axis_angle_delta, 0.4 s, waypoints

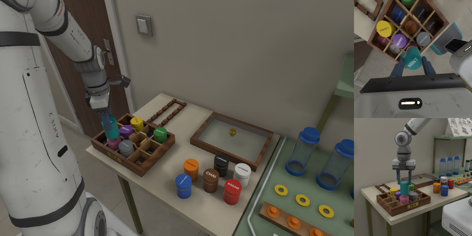R 355 288 153, 0 -1 -100, -67 -74 1, 47. Base. Camera 53 -271 627, 60 50 -63, 61 -79 -5

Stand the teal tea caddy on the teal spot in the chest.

position: 0.0 6.0 -1.4; rotation: 0.94 0.33 0.05 0.8; gripper: 4.3
base: 0.0 0.0 0.0
